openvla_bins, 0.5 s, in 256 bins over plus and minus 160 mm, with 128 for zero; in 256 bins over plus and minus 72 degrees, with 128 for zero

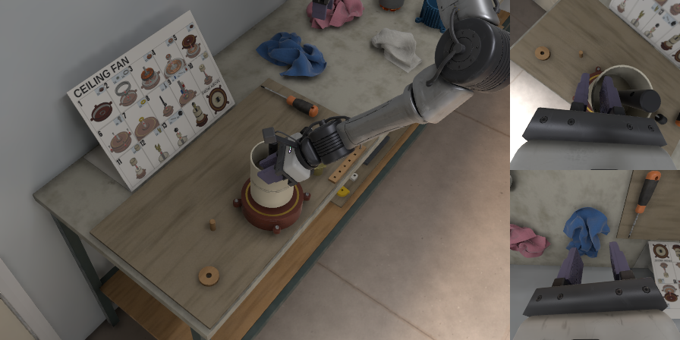R 188 -447 1469, 0 63 78, -42 70 -57, 45. L 28 3 1159, -72 34 60, 15 -77 62, 20. Base. Camera 1105, 0 -63 -78

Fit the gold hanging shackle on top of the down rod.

128 128 128 128 128 128 123 131 90 86 130 128 124 56 128 128 128
